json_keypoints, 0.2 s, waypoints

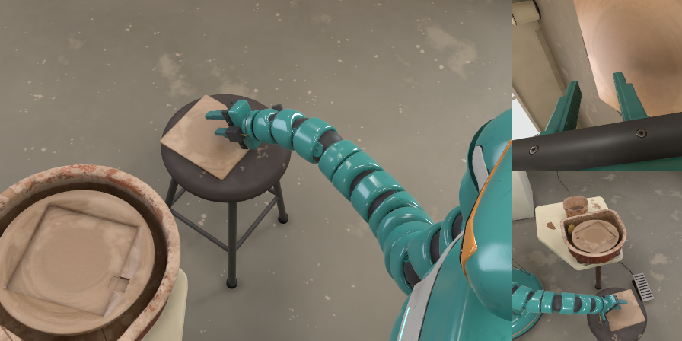R 736 -416 504, 82 2 -57, -57 -1 -82, 40. Camera 187 340 1695, 27 -49 -83, -82 -57 7
{"arm": {"points": [637.3, -418.5, 573.3, 752.7, -416.1, 529.0, 718.3, -416.8, 479.9]}}

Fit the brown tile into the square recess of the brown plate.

{"arm": {"points": [639.7, -419.7, 556.9, 755.1, -417.3, 512.6, 720.8, -418.0, 463.5]}}
